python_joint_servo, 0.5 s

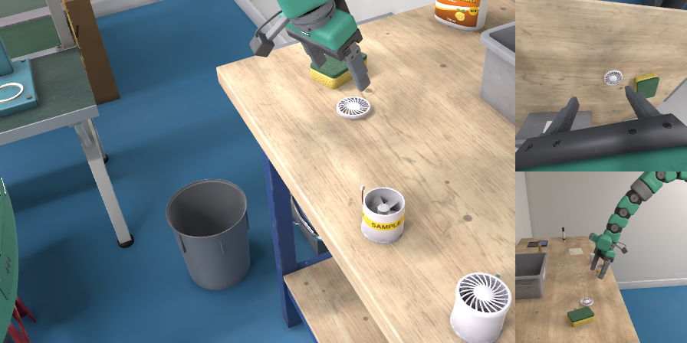R joints 0 12 0 24 14 8 -28, 665 32 128, 37 10 -92, -29 96 -1, 84. Torso joints 366. Camera 313 -659 621, 21 72 -66, 93 -36 -10
arm.servo_j([-0.008, 0.216, 0.004, 0.425, 0.238, 0.139, -0.490])
arm.gripper.move(0.084)
torso.move(0.366)

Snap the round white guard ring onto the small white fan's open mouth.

arm.servo_j([-0.065, 0.278, -0.017, 0.385, 0.271, 0.125, -0.433])
arm.gripper.move(0.081)
